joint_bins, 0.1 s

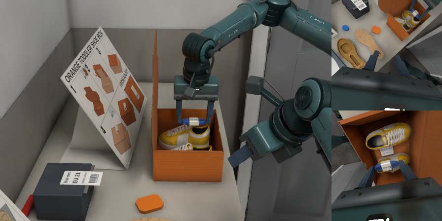R joints 113 33 -113 92 -76 85 -41, 497 -184 123, 2 -13 -99, 100 8 1, 67. L joints 92 60 -65 133 -88 75 -152, 391 125 226, 41 -45 -79, -74 -68 0, 46. Torso joints 341. Base. Camera 476 757 655, 9 -87 -48, -99 -11 0

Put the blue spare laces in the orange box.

126 127 127 128 126 126 129 153 128 128 128 128 128 128 128 107 128 128 128 128
